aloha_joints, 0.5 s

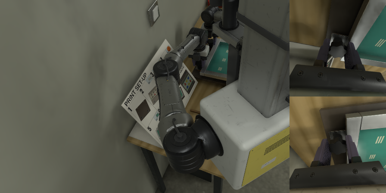R joints 66 30 -60 56 63 -92 71, 670 -311 78, 0 0 -100, -77 -64 0, 35. L joints 79 -16 -96 45 84 -81 11, 565 -164 78, 0 0 -100, -77 -64 0, 35. Torso joints 319. Base. Camera -281 374 1041, 64 -15 -75, -44 -87 -20
[1.379, -0.275, -1.669, 0.778, 1.473, -1.410, 0.194, 0.37, 1.147, 0.521, -1.039, 0.984, 1.097, -1.612, 1.232, 0.37, 0.319, 0.000, 0.000, 0.000]

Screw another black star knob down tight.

[1.379, -0.276, -1.670, 0.778, 1.473, -1.410, 0.172, 0.55, 1.146, 0.520, -1.038, 0.984, 1.096, -1.613, 1.248, 0.56, 0.319, 0.000, 0.000, 0.000]
